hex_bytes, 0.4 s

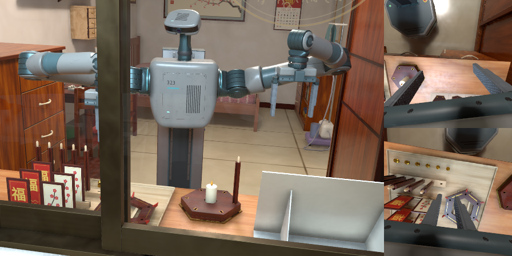R -276 428 1288, 1 100 0, 99 -1 -14, 32. L 374 333 1378, 0 100 0, 100 0 5, 128. Base. Camera 655, 1 28 96, 100 -4 0

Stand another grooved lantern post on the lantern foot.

7FF5CCA4A800800800BFE8037F67FB800800800000800800800
